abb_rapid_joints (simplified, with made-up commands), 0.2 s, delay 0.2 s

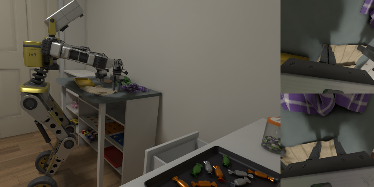R joints 77 18 -87 78 78 -86 28, 493 -54 816, 0 1 -100, 53 -85 0, 41. L joints 82 43 -99 114 77 -61 99, 406 89 817, 12 -29 -95, 42 -86 31, 2. Torso joints 355. Base. Camera 191 -1490 1142, 32 92 -23, 95 -31 7
T_ROB_R: MoveAbsJ [77.3,17.9,-87.0,77.8,78.5,-86.2,28.2], v10, fine, tool0;
T_ROB_R: g_MoveTo 41.3;
T_ROB_L: MoveAbsJ [82.0,43.1,-99.1,114.0,77.0,-61.3,98.7], v10, fine, tool0;
T_ROB_L: g_MoveTo 1.9;
Set_torso [354.7];
Set_base [0.0,0.0,0.0];

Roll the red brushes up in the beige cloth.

T_ROB_R: MoveAbsJ [77.1,17.9,-87.1,77.8,78.3,-86.0,28.3], v10, fine, tool0;
T_ROB_L: MoveAbsJ [82.0,43.0,-99.1,113.9,77.0,-61.3,98.7], v10, fine, tool0;
T_ROB_L: g_MoveTo 0.0;
Set_base [0.1,0.0,0.0];
